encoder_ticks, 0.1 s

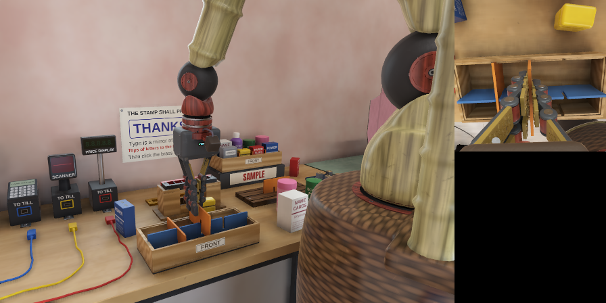R joints -14 3 43 111 -8 20 40, 445 91 895, 7 -3 -100, -32 -95 0, 3. Torso joints 257. Camera -69 573 1179, 64 -74 -22, -75 -66 1
1890,2080,2539,3307,1961,2271,2502,3,257

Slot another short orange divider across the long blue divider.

1893,2094,2540,3299,1974,2273,2486,0,257
